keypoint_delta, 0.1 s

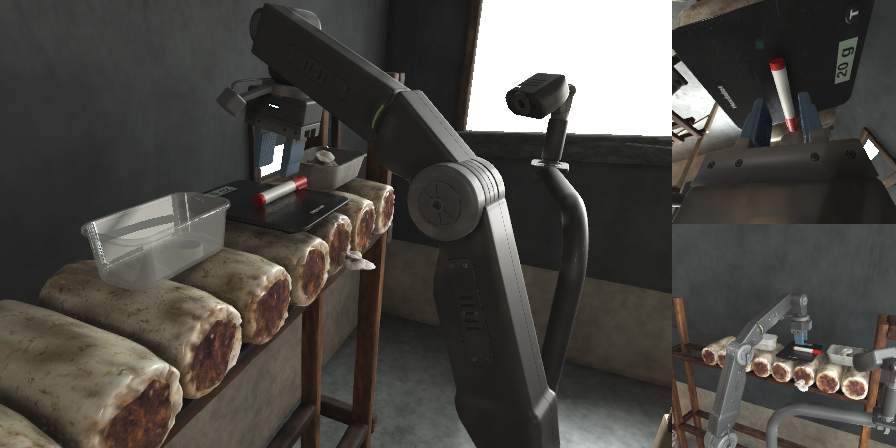R -83 157 679, -15 98 8, -88 -17 44, 36. Camera 342, 1 35 94, 100 -3 0

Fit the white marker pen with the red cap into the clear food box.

R504501504498500499499499500
